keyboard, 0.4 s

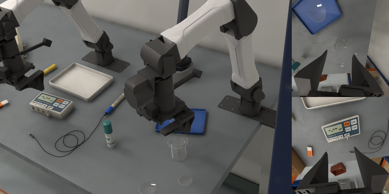R -453 805 1087, 0 100 -3, 84 -1 -55, 75. L 3 804 851, 0 100 1, 60 1 -80, 71. Camera 1712, -7 64 77, 99 11 0

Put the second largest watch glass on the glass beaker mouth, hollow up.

L> d9 r16 w6 k1 j1
